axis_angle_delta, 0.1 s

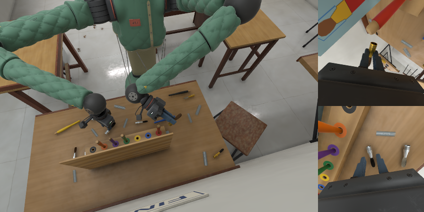R 707 -325 56, 10 -10 -99, -71 -70 0, 30. L 803 2 167, 62 67 -41, -75 36 -55, 13. Base. Camera 1032 -122 807, -44 11 -89, 25 97 0

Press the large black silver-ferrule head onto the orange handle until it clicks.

right position: 0.0 0.0 0.0
left position: -0.5 -1.4 0.7; rotation: 0.84 0.09 -0.54 9.4; gripper: 0.0
base: 0.0 0.0 0.0
